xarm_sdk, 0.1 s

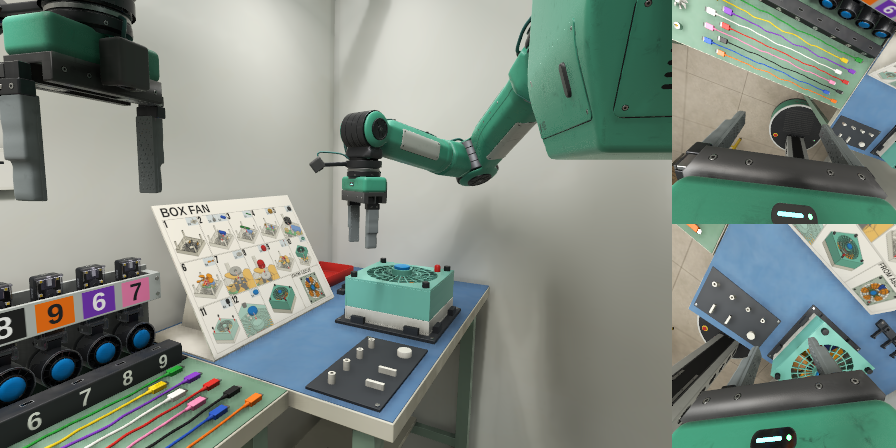R 414 -267 201, 0 1 -100, 61 -79 -1, 70. L 529 229 322, 0 0 -100, 0 -100 0, 110. Base. Camera 228 511 336, 29 -95 -13, -96 -30 1
right.set_servo_cartesian([413.8, -266.9, 201.4, -179.6, -0.3, 37.8])
right.set_gripper_position(540)
left.set_servo_cartesian([529.2, 228.8, 322.0, -180.0, 0.1, 0.0])
left.set_gripper_position(850)
base.move(0.0, 0.0, 0.0)

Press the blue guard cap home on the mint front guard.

finish()
